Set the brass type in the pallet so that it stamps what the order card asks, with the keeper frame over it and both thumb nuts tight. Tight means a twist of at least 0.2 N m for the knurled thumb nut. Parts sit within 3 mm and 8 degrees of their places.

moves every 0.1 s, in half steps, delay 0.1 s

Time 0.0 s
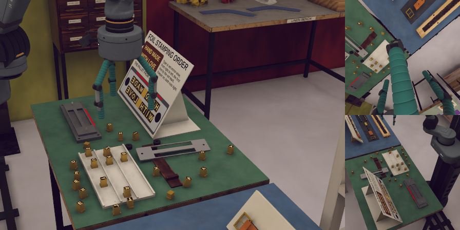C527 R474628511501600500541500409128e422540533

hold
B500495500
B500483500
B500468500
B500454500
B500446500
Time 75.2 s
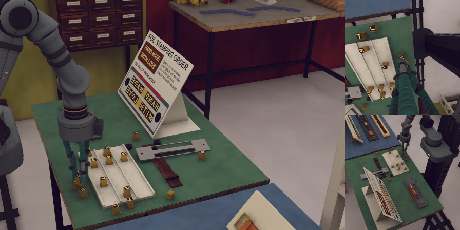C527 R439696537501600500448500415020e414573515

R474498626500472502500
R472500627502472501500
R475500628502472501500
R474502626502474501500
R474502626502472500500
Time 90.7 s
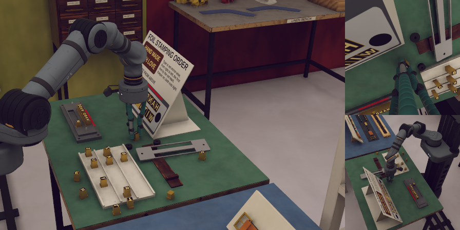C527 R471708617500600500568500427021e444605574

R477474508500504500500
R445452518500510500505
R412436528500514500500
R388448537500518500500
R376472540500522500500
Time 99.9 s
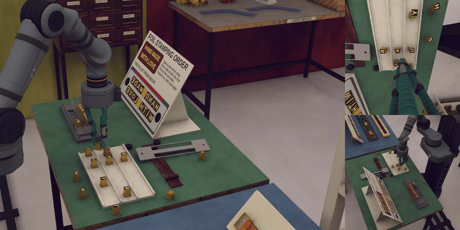C527 R445694582500600499464499407020e423584543

R440500612500456500500e484522574
R440500612502454500500e484522576
R440500612502454500500e482524577
R439500610502456501500e482530577
R441500610502456501500
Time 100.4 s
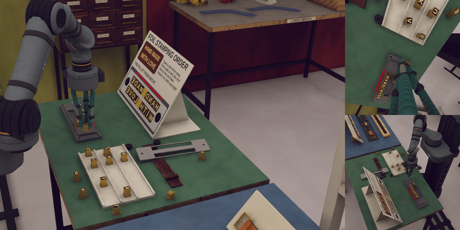C527 R428694612500600499507499400020e418589564

R445502601502460500500
R454502588502466500500
R469502557502476500500
R485504529502488500500
R494502510502496501500
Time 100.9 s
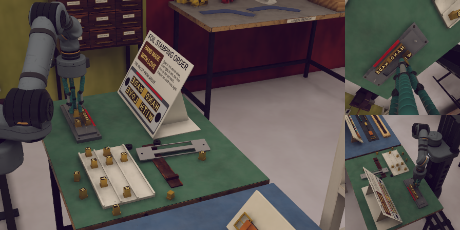C527 R415694636500600499539499408020e414596583

R499500502
hold
hold
hold
R502502500500498500500
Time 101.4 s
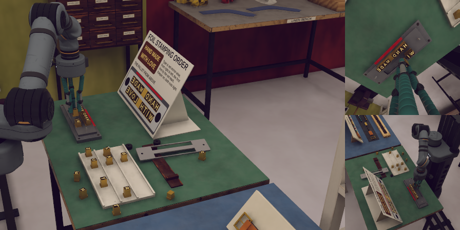C527 R414694637500600500541500409020e413597584

R502508500
R502516500500498500500
R500522500
R500522498
R500522498
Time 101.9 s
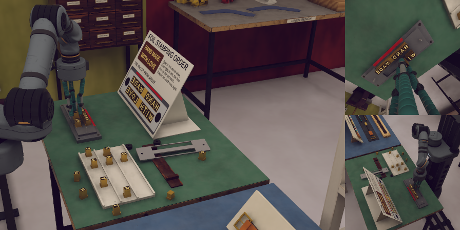C527 R414698637500600500542500409020e414599585

R501518498
R501514498
R501512498
R501510498
hold
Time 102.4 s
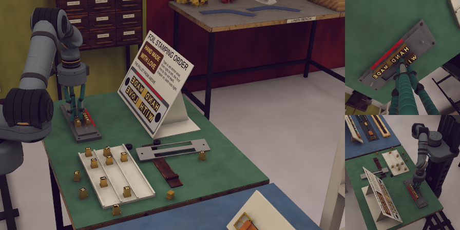C527 R414702637500600500542500409020e414601585

R500502498
hold
hold
R500500500500500500515
R500500500500500500505
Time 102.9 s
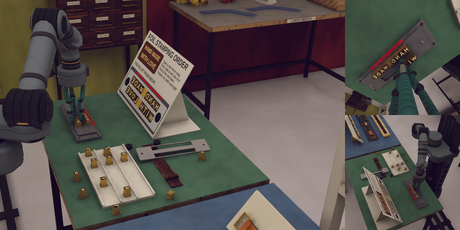C527 R415703637500600500542500409021e414601585

hold
R500500500
R500494500
R500482500
R501474498
R501470496
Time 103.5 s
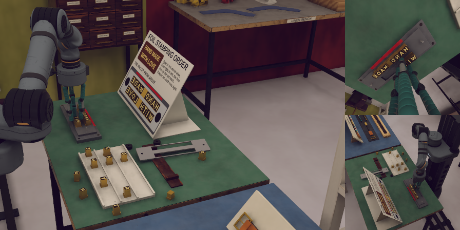C527 R415702636500600500542500409025e414600585

R506476476498498500500
R513488445498496500500
R520498415500494500510
R526498390500492500500
R527498378500490500500
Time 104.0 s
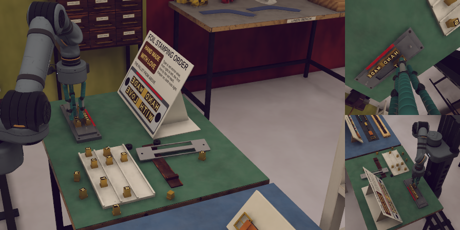C527 R417697626500600500545500411026e414593575

R528500373498490500500
R528500373498490500500e501466413
R530498375498490500500e498472412
R528498375498490500500
R528498373496490501500
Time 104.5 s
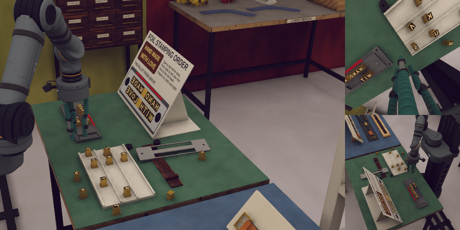C527 R425697592501600501553501415035e414583550

R530500375496490501500
R530500375499492502500
R530500373498492500500
R530500373498490500500
R528502382498490500500
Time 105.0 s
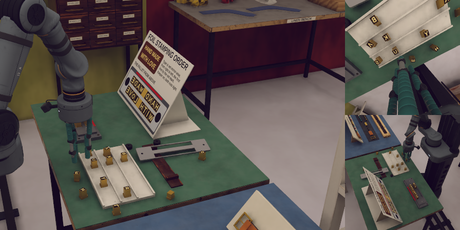C527 R434697558500600501560501420035e414576528

R525504393496492501500
R520510417496494499500
R514518449498496499500
R507516478
R502508493
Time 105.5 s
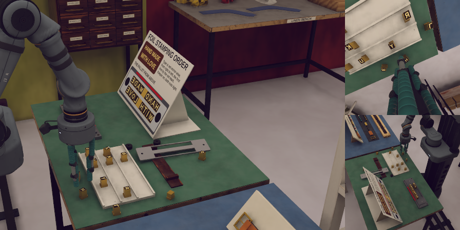C527 R439698534500600501566501425035e415575515

hold
hold
hold
R500506500
R500514500
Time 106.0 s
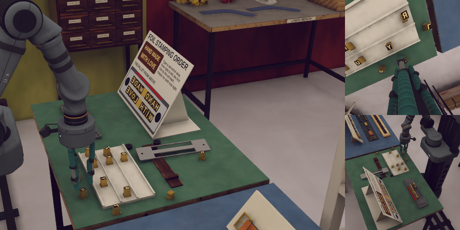C527 R440700532500600500566500425035e416575516

R498526500e511520512
R498534500500500500493
R498530500500500500500
R500518500500500500484
R500508502
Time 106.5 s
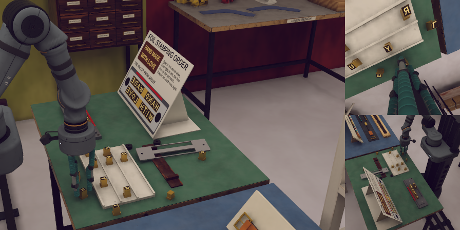C527 R439707532500600500566500425030e420580519

hold
hold
R500500500500500500495
R498490509500502500500
R496476524
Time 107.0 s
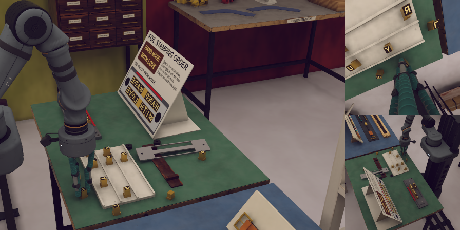C527 R439707532500600500566499425021e420580519

R487452557500504500505
R481438587500506500500
R474450612500508500500
R472472625500510502500
R471490629500510502500
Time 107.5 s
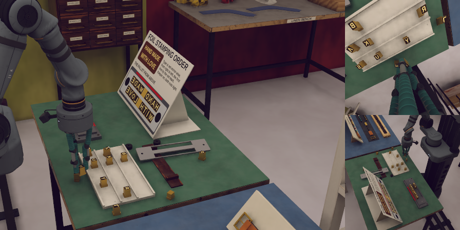C527 R435696550501600500562499422020e413575524

R469498630502510501500
R468500628502510500500e501528578
R468500628502510500500e499532579
R470502627502510500500e502530582
R471502629502510500500e501532584
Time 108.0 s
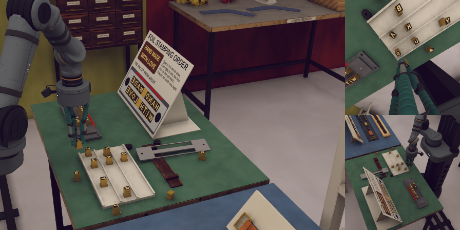C527 R428695580500600499555499417020e414581545

R471502629502510500500e499536585
R470500627504510499500
R470500627504510499500
R472502625504508499500
R474502616502508500500
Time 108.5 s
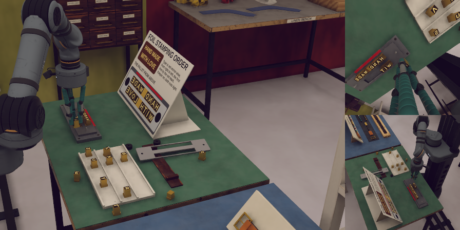C527 R418694618500600499546499411020e414591570

R478502600502508500500
R484502568
R493504537504502499500
R499502513
hold
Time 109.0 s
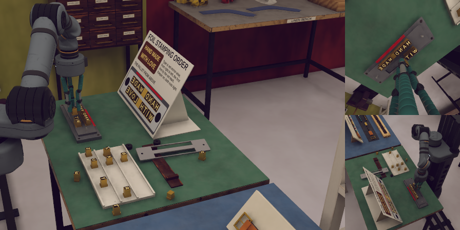C527 R412695641500600499541499409020e413599588

hold
hold
R502504500
R501508498
R501514498
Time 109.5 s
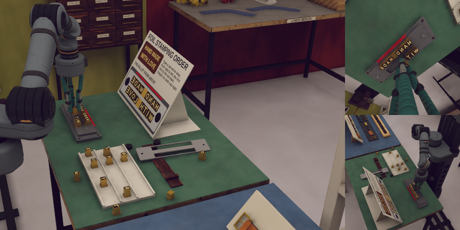C527 R413695641500600500541500409020e413599587

R500520498
R500524498
R501524498
R501520498
R501514498
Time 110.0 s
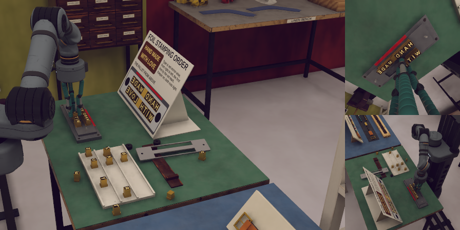C527 R413701640500600500541500409020e413601588

R501510498
R501508498
R500506498
hold
hold
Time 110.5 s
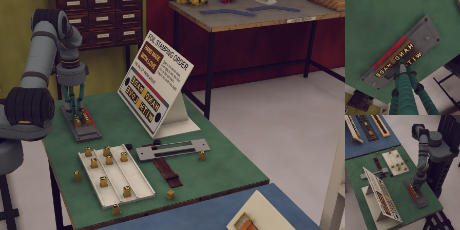C527 R413703640500600500541500409020e413602588

R500504500498500500515
R500504500498500500505
hold
hold
R500494498
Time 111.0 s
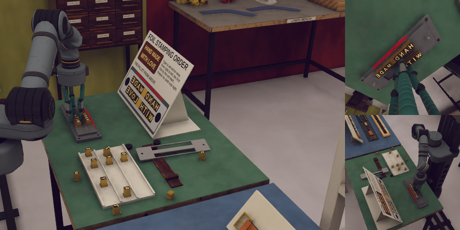C527 R413704640500600499541500409025e413603589

R502484500
R502472500e500490485
R500462500
R504468493
R516484482500498500500
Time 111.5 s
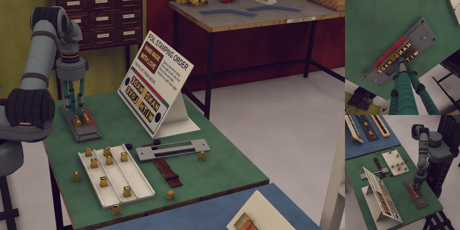C527 R413697640500600500541500409025e413601587

R537498458500494500500
R557500432500488500500
R571500414500486500510
R577498406500486500500
R581498403498486500500
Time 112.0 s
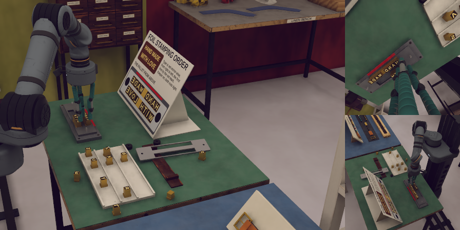C527 R427697624500600501549500413026e418595575

R581498403498486500500
R581500403498486500500
R580500401498486500500
R581500403498486500500
R581500403498486500500e529496437
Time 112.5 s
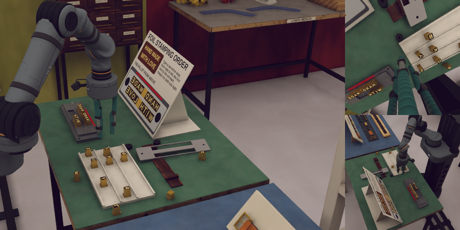C527 R449696598500600500560500420035e428589557

R581500403500486500500
R580500401500486500500
R581500403498486500500
R581500405498486499500
R581500403500486498500
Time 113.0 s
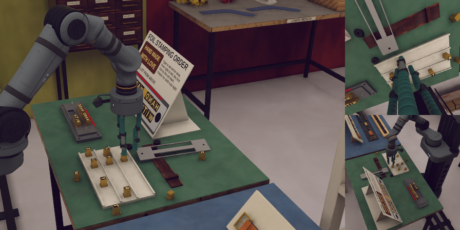C527 R471696572499600500570501429035e437588541

R580500401500486500500
R581500403498486500500
R581500405498486499500
R576502411500486498500e535522452
R570506416500488498500e534526456
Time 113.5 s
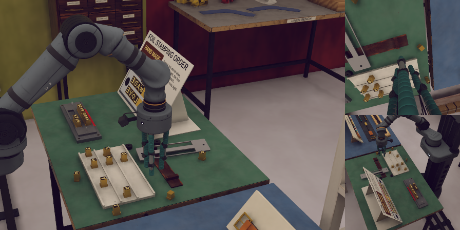C527 R494696546499600500579501439035e448590527

R554512435500492498500e529522468
R532518463500494498500e520518483
R513516486e509514494
hold
R500500500
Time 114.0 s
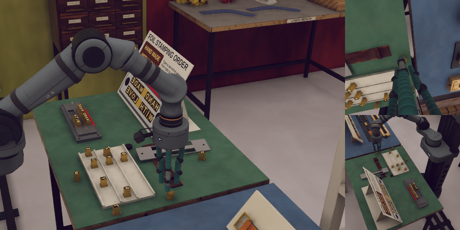C527 R504700534500600500583500444035e456596519

R500500500
hold
R500504500
R499508502
R499520502
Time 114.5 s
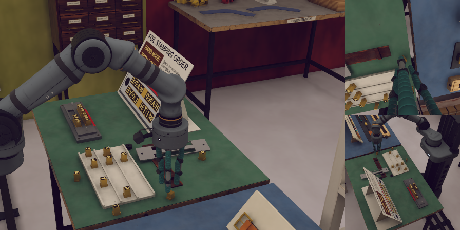C527 R504700534500600500583500444035e456597520

R498532500
R500534500500500500493
R500524500
R500514500500500500484
hold
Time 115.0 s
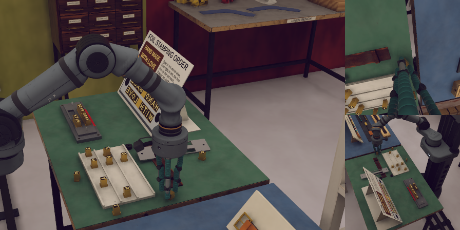C527 R503707534500600500583500444027e458600520

hold
hold
R497494505500500500495
R491482513500502500500
R473462534500504500500
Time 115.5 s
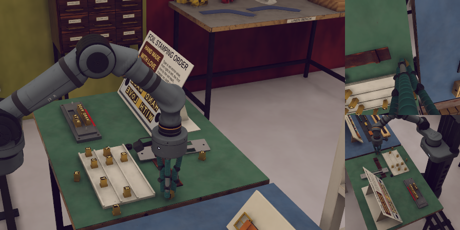C527 R503707535500600500582500443020e458600520

R451440560500508500505
R432440583498512500500
R419460597498514500500
R417484603499514502500
R417496603500514502500e457492550
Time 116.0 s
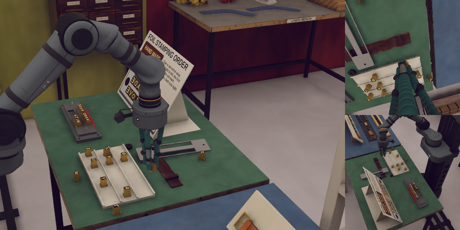C527 R487695554501600499577499436020e446589528

R417500603500514502500e459498551
R414500602502516501500e462496553
R415500604502516501500
R417500605500514500500
R415500604500514500500
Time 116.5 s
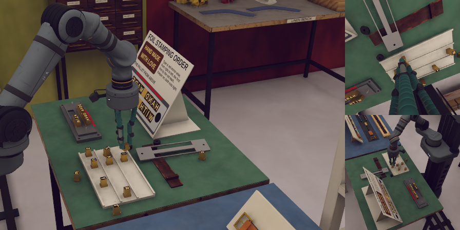C527 R464694582500600500567499425020e435587543

R415500604500514502500
R415500604502514501500
R417500603502514500500
R417500603502514500500
R414502602500514500500e464528569
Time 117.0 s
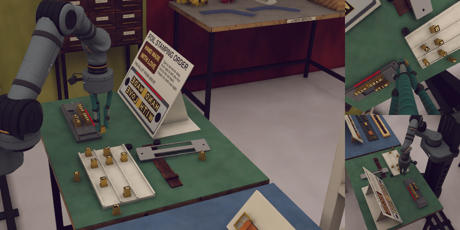C527 R443695607500600499557499418020e426589561

R416502602502514500500
R416500602502514500500
R420500599502514501500
R426502593502514500500
R444504572502510500500
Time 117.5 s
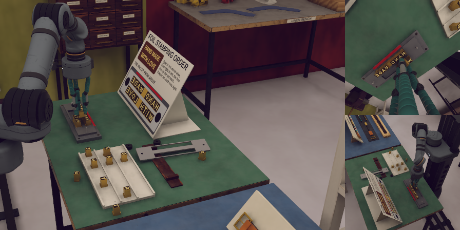C527 R418695636500600499544499410020e416597582

R465504542502506500500
R486504518
R497502505
hold
hold
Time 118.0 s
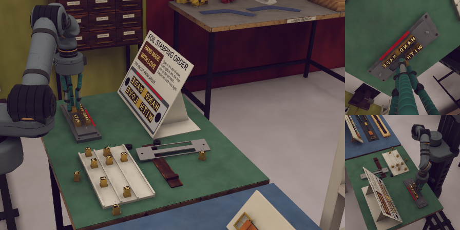C527 R411696645500600499541499409020e412600591

R500502500
R500506500500498500500
R500514500
R500520498
R500524498
R501522498
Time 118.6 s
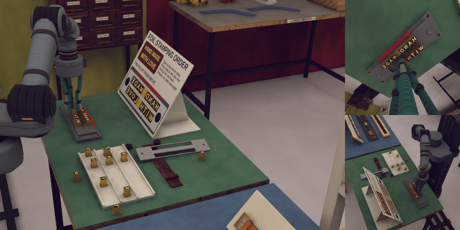C527 R411698645500600499542499409020e412602591

R501520498
R502514500
R501512498
R501510496
hold
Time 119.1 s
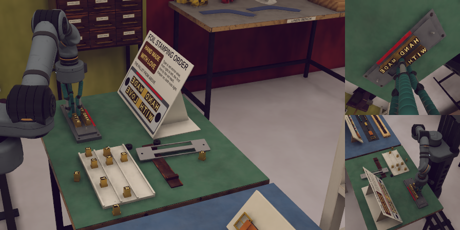C527 R411703644500600499542500409020e412604592

hold
hold
hold
R500500500500500500515
R500500500500500500505
hold
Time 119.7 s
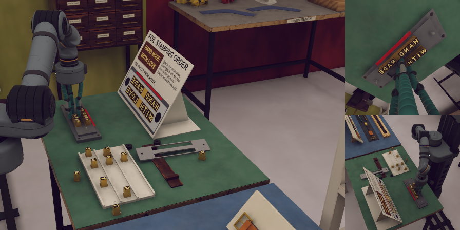C527 R411704644500600500542500409021e412604592

hold
R500494500
R500484500
R500472498
R501464496500504500500
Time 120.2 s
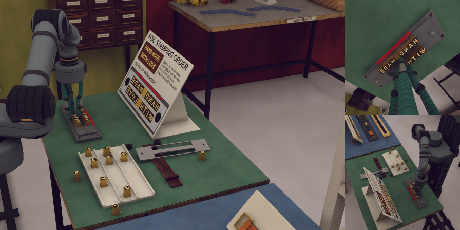C527 R411703644500600500541500409025e412603591

R509468479500516500500
R521484453500532500500
R532496424500550500510e512484431
R543498400500566500500e513480414
R548498387500576500500e514468408
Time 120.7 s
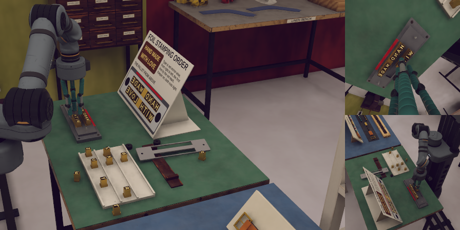C527 R415697634500600500520500402026e414598581

R547498383500580500500e511466411
R547500383498580500500e507474414
R547500383498580500500
R549500383498580500500
R549500384498580500500
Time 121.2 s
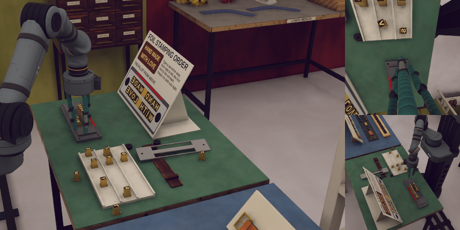C527 R427696606500600501455501411035e416590556

R549500384498578500500
R549500383498578500500e511476429
R549498383498580500500
R549500384498580499500
R547500385498578499500
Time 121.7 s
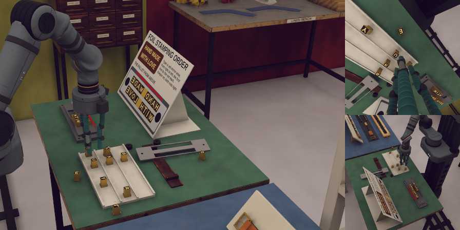C527 R442696572500600501404500473035e418583536

R547500383498578500500e515490438
R549500383498580500500e522488441
R549500384498580500500e520494441
R549500384496578499500e521498445
R547498383496578499500e523498445
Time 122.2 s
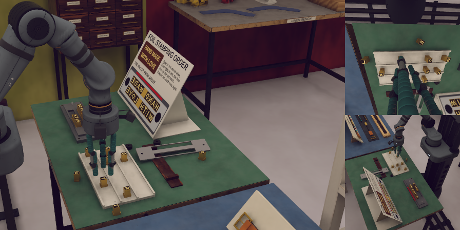C527 R456697541499600501411499546035e422581518

R546502389498574499500
R543506400498568499500
R532510424498552499500
R520516456498530499500e525510483
R512516481498512499500
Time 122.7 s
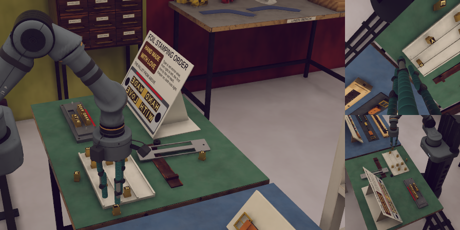C527 R467698513499600501457499590035e428582504

hold
R502502500
hold
hold
hold
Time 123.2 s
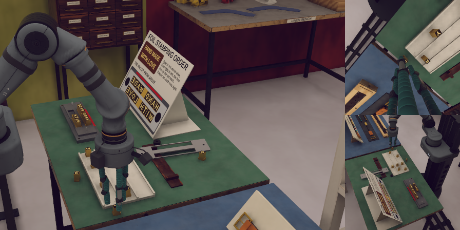C527 R468700511500600500462500593035e430583503

R500506500
R500512500
R500526502
R502534501500500500493
R500530500
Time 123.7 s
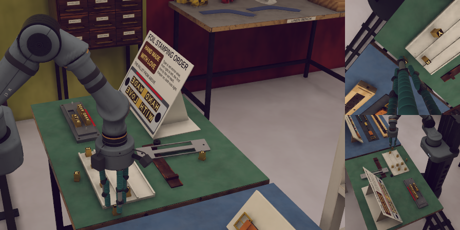C527 R469703511500600500462500593035e432584504

R500518500500500500484
R500508500
hold
hold
R500500502500498500495
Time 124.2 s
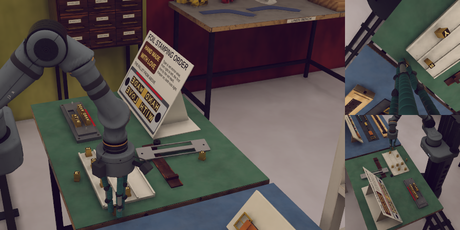C527 R469707511500600500462500593021e434587504

R498492509500494500505
R491478521500486500500
R478454551500468500500
R467438581500450500500
R457448601500434502500
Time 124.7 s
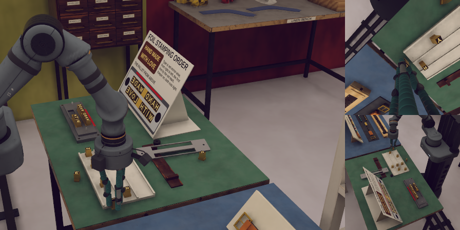C527 R466702516500600500451500587020e430583507

R454468613500426502500
R452486619500422502500
R450496620500422502500
R449502618500422502500
R451502617501422504500e494508565
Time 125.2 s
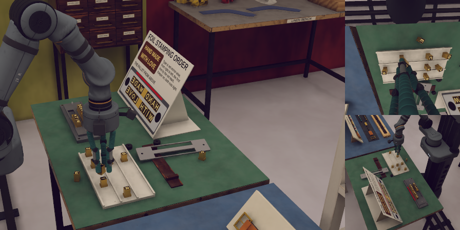C527 R454694546501600499407501537020e423577522

R452500619503422503500
R450500620502422501500
R450500620502422501500
R450502620500422502500
R451500617502424501500
